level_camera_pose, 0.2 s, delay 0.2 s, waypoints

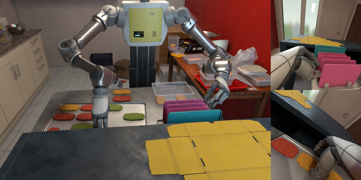R -135 543 637, 1 100 -1, 0 -1 -100, 65, tips 12 11 134, 26 91 135, 7 92 135, -11 43 72. L 345 496 774, -66 68 -32, -26 19 95, 15, tips 16 -35 134, 26 -66 135, 6 -66 136, -11 -43 71. Base. Camera 614, 0 48 87, 100 1 0
R466636409501600499500499400065t500500500i500500500m500500500r500500500 L586624443434568468474519595015t500500500i500500500m500500500r500500500 B500500500

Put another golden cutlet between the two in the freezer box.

R466640408501600498497498400065t499500500i500501500 L586624444434568468474519595015i500500501
